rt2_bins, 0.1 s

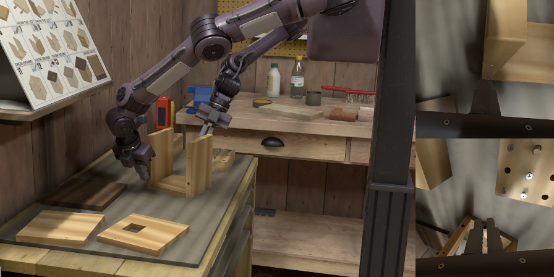R 467 -125 109, 31 36 -88, -91 -14 -38, 6. L 579 97 61, -14 -49 -86, -96 28 0, 0. Base. Camera 19 1569 595, 24 -94 -26, -97 -25 2

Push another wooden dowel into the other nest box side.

0 131 133 126 135 141 114 255 128 128 128 128 128 128 255 128 128 128
